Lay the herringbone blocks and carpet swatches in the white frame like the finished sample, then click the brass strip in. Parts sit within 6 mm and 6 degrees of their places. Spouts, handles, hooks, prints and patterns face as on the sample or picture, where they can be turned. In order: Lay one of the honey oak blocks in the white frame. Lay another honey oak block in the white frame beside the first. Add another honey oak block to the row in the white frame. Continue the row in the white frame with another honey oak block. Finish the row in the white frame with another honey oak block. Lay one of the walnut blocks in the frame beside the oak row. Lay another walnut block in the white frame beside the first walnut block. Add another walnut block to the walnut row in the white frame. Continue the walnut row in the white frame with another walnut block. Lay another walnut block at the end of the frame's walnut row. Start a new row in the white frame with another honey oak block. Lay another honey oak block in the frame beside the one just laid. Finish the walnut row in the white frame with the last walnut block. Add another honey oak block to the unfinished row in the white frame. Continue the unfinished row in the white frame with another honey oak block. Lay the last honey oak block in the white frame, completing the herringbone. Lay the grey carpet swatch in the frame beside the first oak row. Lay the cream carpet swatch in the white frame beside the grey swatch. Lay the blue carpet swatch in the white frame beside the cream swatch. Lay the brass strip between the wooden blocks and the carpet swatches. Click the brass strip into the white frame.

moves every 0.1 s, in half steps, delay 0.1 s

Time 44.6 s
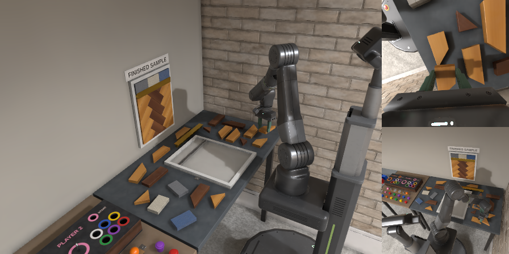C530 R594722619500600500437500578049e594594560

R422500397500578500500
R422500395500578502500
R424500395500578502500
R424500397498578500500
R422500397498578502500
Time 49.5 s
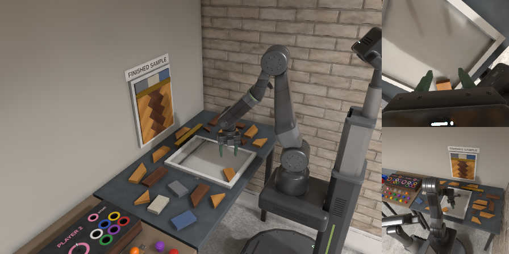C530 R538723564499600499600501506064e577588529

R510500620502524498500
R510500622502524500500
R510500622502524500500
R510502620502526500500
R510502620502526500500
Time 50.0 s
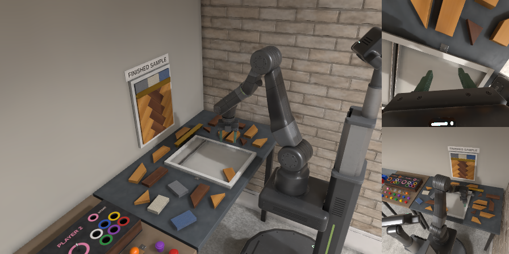C530 R540723598500600500598500483064e572594546

R510500620500524500500
R510500620500524500500
R510506618502524500500
R509512616502524500500
R510518604502522500500
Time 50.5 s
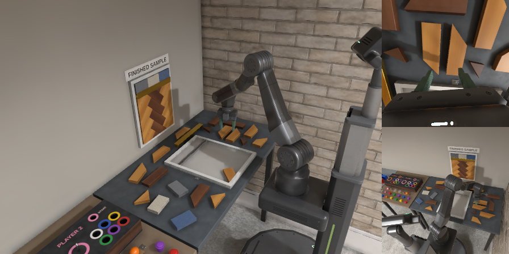C530 R543723631500600499591500459064e569604567

R510522587502518500500
R505520556502512500500
R501516526
R501508506
R500502500
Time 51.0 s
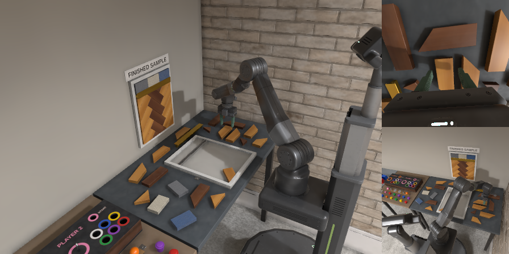C530 R545729652500600500585500447064e567615581

R500500498
hold
hold
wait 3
R499496496
hold
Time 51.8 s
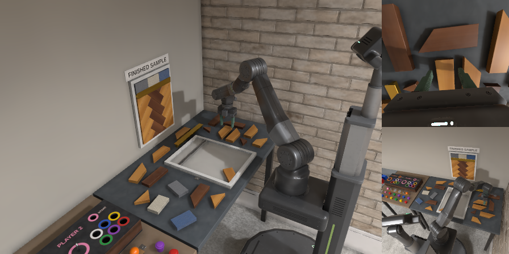C530 R545730652500600500585500447064e567615581

hold
hold
R500510498500502500500
R500520498
R500524498
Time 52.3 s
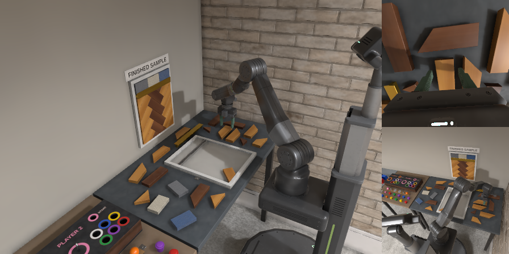C530 R545731652500600500584500446064e567615582

R500520498
R502512498
hold
hold
R499496496500500500481
hold
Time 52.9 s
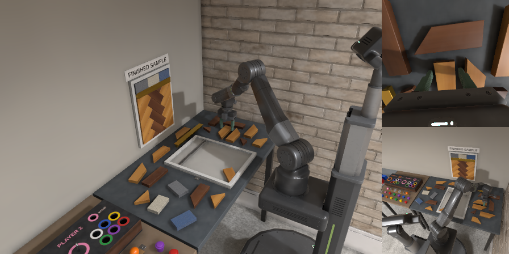C530 R545735652500600500584500446064e566618583

R500498498
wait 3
R502498498500500500495
hold
hold
R500476498
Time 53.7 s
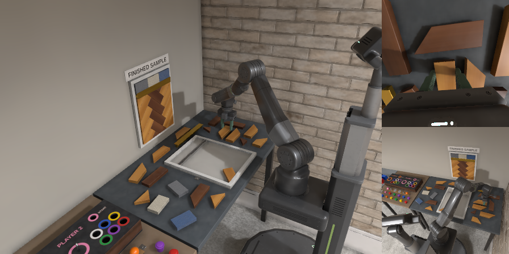C530 R545735652500600500584500446049e566618583

R499452494
R495444476500496500500
R490450457500490500500
R484462427500484500500
R479474404500480500500
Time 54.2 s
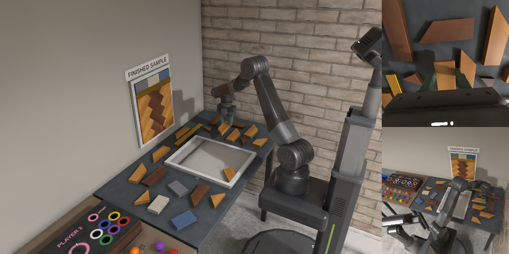C530 R543724645500600500587500451049e568611577

R475486390500476500500
R475496386500476500500
R475498386498476500500
R475498386498476500500
R475498386500476500500
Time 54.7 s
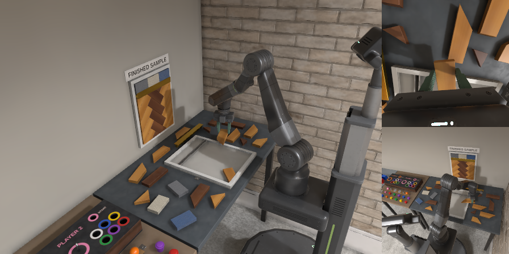C530 R536721615500600500596500472049e568600558

R475498386500476500500
R475498388498476500500
R475498388498476500500
R475498388498476500500
R475498386498476500500
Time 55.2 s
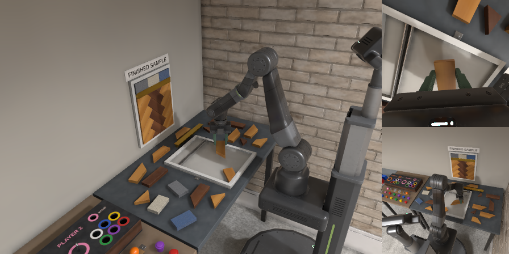C530 R529721584501600501600499495049e569593540

R475502388498476502500
R475508390498476502500
R477512400498478500500
R481514416498482500500
R489514445498488500500
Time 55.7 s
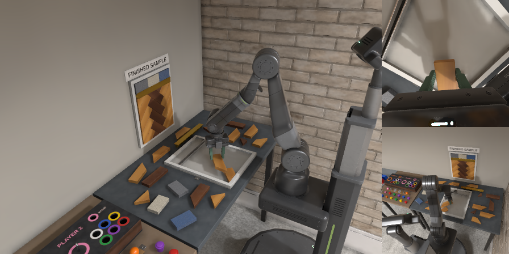C530 R522724554500600500599500517049e569590526

R494510473500494500500
R497506490
R500502498
R500500500498500500500
hold
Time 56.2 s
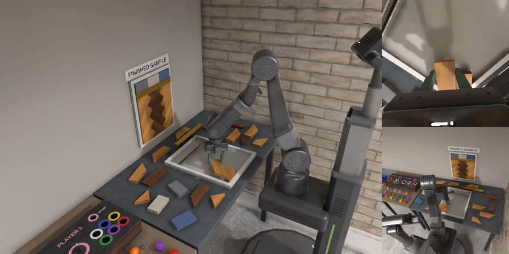C530 R521726549500600500598500521049e567591523

hold
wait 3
R504500501
hold
R502500502
hold
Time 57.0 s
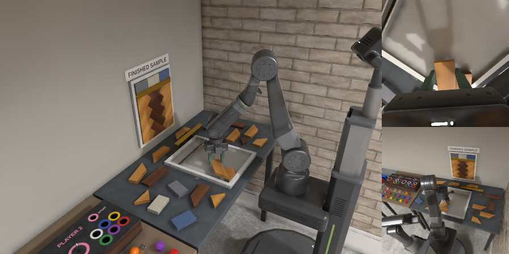C530 R521726549500600500598500521049e566591523

hold
R500506502
R500514502
R500520500
R502520500
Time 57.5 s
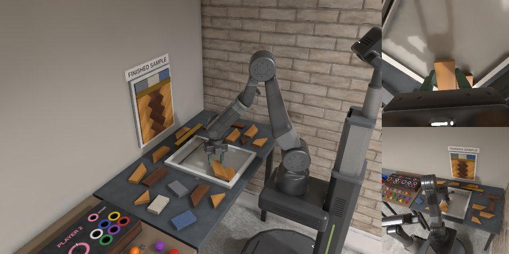C530 R521728549500600500598500521049e565592524

R505518495
R509516491502500500510
R507510491502500500508
hold
hold
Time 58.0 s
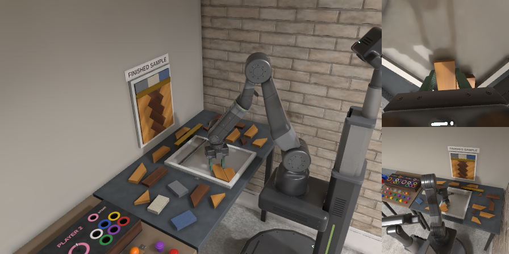C530 R522733548500600501598500521049e561594524

hold
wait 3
R502480500
R501462504500498500503
R493460521500486500500
R483468543500472500500
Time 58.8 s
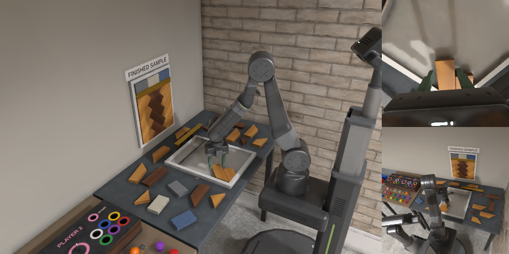C530 R522729548500600501598499522057e564592523

R471476570500454500500
R460484594500440500500
R456492609500432498500
R454498613502426498500
R454500613504426497500
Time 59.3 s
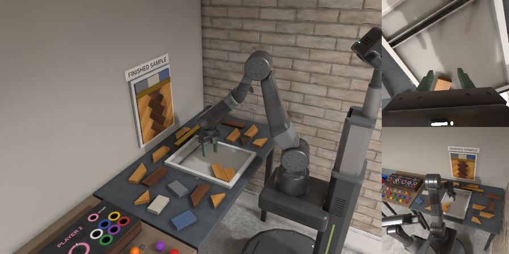C530 R513723569501600500577499564060e561594533

R456498611504426499500
R456498611504426499500
R454500611506426499500
R454500611506426499500
R454498611504426501500
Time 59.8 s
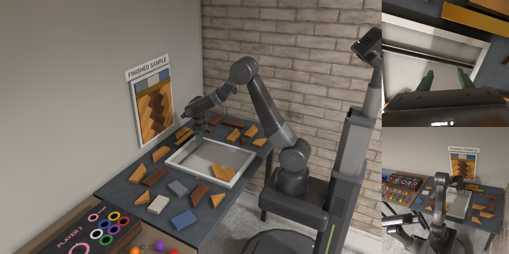C530 R500723601501600504517496599060e550605549

R454498611504426501500
R456500611504426501500
R456506609502426502500
R456512607502428502500
R459516598504434503500
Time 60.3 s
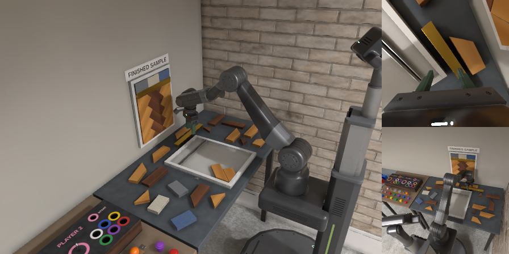C530 R487724632497600505448494585060e541621566

R465518583503444504500
R479516553502464502500
R489514526502482502500
R495506507502492502500
R500504500
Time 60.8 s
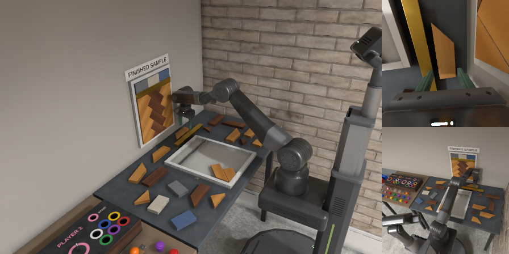C530 R479728651493600504417492555060e536639579

hold
hold
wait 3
R499496496
hold
hold
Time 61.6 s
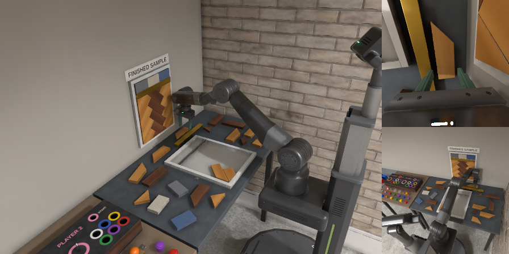C530 R479729651493600505417491555060e536639579

hold
R500512500
R498524502
R498526502
R500522500
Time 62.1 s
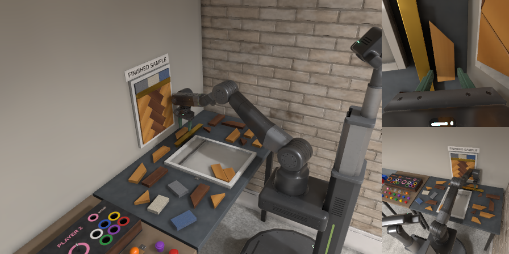C530 R478732652493600505417491555059e535641579

R504522497498500498500
R504504497497500496500
R507496495497500492500
R509496493495500491500
R505498495495500493500
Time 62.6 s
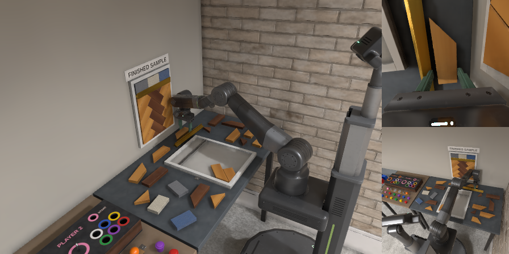C530 R479735651497600502416497555060e534644580

hold
R502498498498500498500
hold
R500498498500500500485
hold
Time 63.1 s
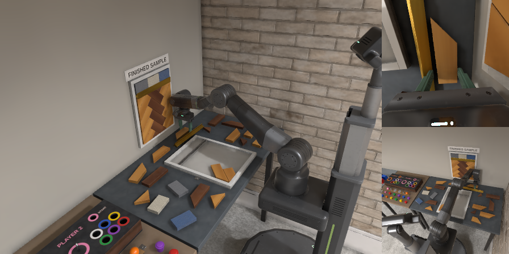C530 R479735651500600499416501555060e533647581

hold
R502498498
hold
hold
R502498498500500500494
hold
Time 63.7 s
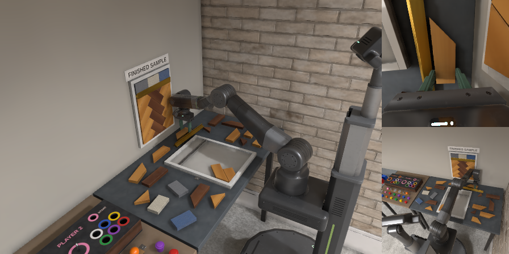C530 R479735651500600500416500555049e533647581

hold
R502476498
R501452496
R505444479500494500500
R512452456500488500500
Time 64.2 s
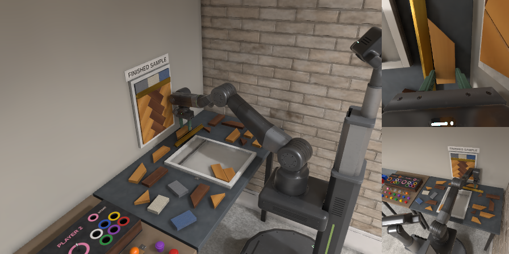C530 R479730651500600500416500555049e533644580

R522462424500482500500
R529474399500476500500
R532486389500472500500
R533494385500470500500
R535498384500470500500
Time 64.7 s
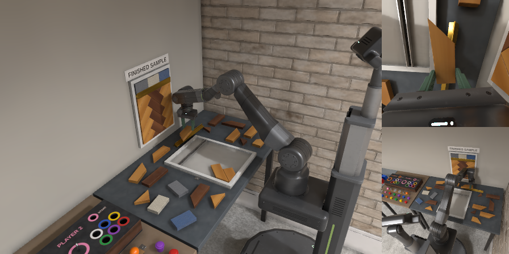C530 R485722629500600500407500538049e540622566

R535498384498470500500
R533498385498472498500
R533498385500472498500
R533498385500470500500
R535498384498470500500
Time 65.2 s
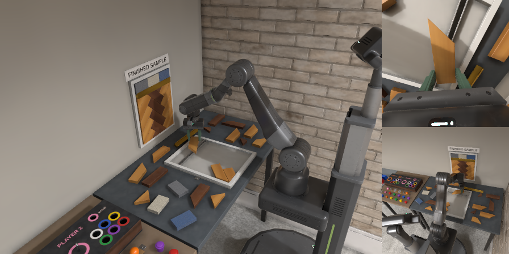C530 R495722597500600501401500510049e548606548

R535502384498470500500
R534508389498472500500
R531512399498474498500
R525514414498478498500
R517512443500486500500
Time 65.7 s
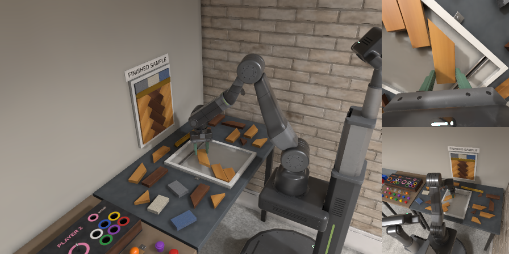C530 R504724567500600500402500482049e556597532

R510508472500494500500
R505504489498498500500
R502502498
hold
hold
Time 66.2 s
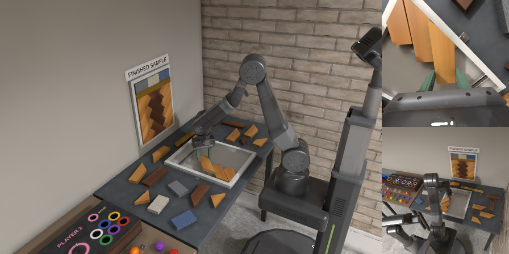C530 R506726558500600500403500475049e556596528

hold
hold
hold
R502498502
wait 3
R502508500
R502516502502498500500
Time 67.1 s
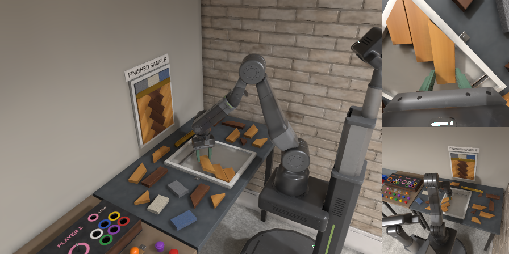C530 R506726559500600500403500475049e556596528

R502520502
R502520500
R507520495
R509516491500500502510
R507508491500500500508
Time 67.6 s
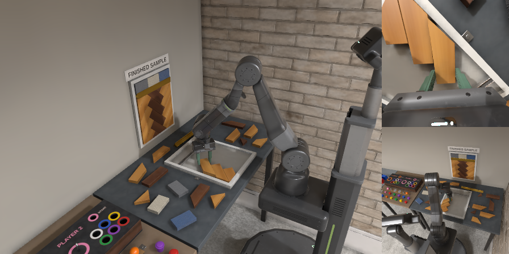C530 R506732558501600501403501475049e553598529

hold
hold
hold
hold
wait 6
R502480500
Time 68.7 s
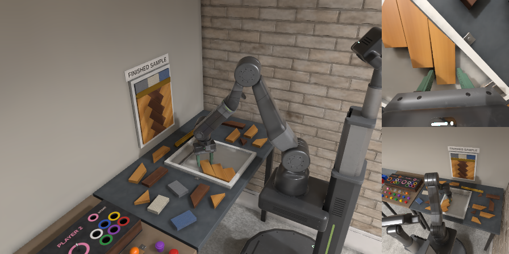C530 R507733557501600500403501475057e552599529

R500462502500502502507
R485458512500508502500
R463466527500514500500
R437476545500526498500
R417484559500534500500
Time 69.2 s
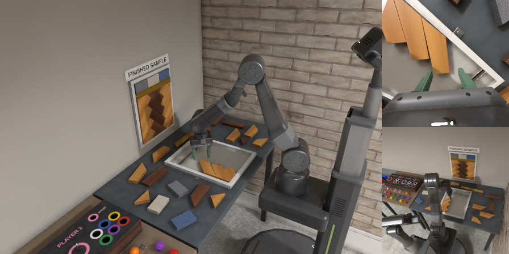C530 R501724562500600501401500483064e555597529

R406492565500538500500
R404496567500540500500
R402498569500540502500
R402500569500540502500
R404506567500542502500
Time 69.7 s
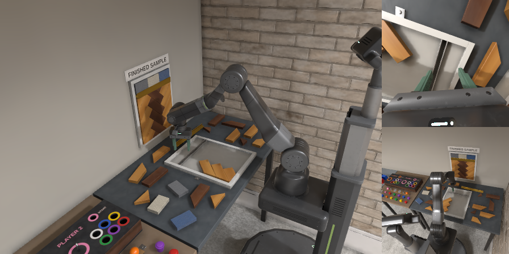C530 R474723580501600500402501521064e540609539

R404512567500540502500
R413518562500536500500
R426522552500530502500
R452520533502520502500
R478514517502510502500
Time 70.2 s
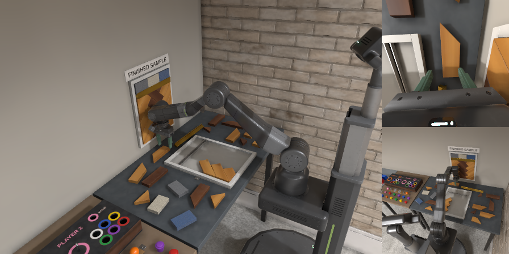C530 R450728597501600499415501552064e523631549

R493506505
R500502502
hold
R502500500
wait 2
R502508500
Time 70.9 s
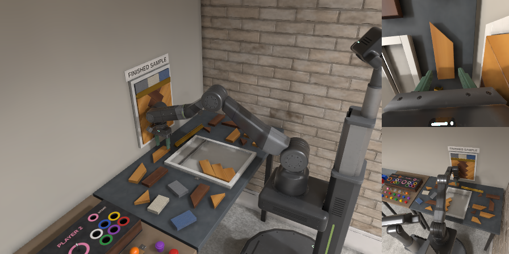C530 R449730598500600500416500554064e520636551

R502520498
R502524498
R500520500
R502510500
hold
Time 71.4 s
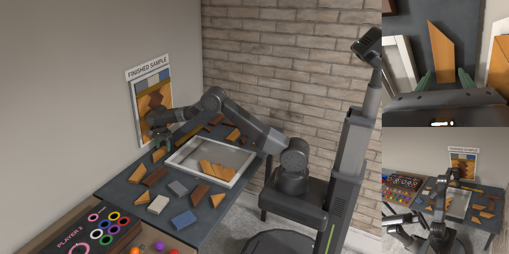C530 R448735598500600500416500554064e519638551

hold
R502498500500502500481
hold
hold
hold
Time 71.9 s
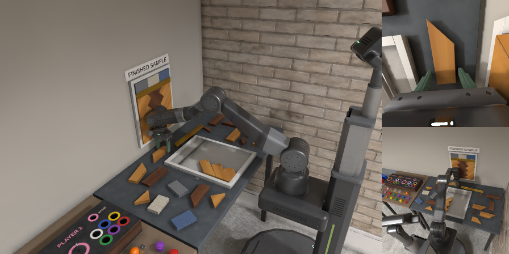C530 R449735598500600500416500555054e519638551

hold
hold
R502498500500500500495
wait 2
R502476500
R504452497500498500500
R517444488500490500500
R535452475500482500500
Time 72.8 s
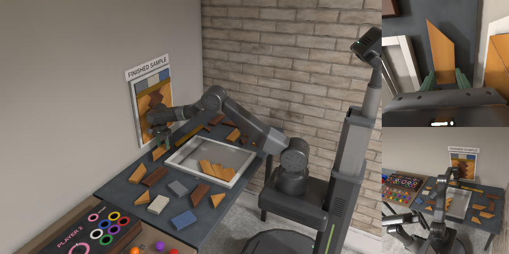C530 R449730598500600500416500554049e520635551

R559464458500470500500
R579474443498460500500
R588486436498454500500
R590496434500452500500
R590502434500454500500
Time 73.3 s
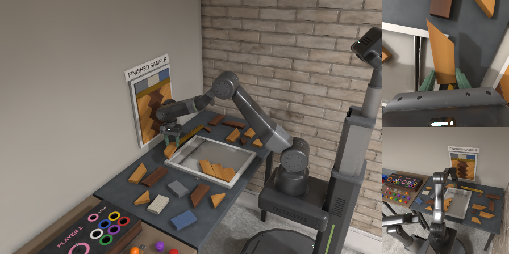C530 R466722586500600500403500526049e533616543

R590506436500454498500
R583512441500458498500
R570514450498464500500
R546512468498476500500
R524508485500488498500
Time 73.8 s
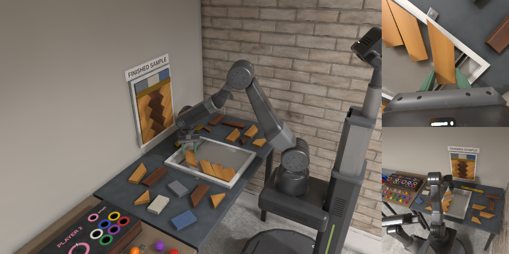C530 R488725569500600500401500484049e547603534

R509506495
hold
hold
hold
R500502500500500502500
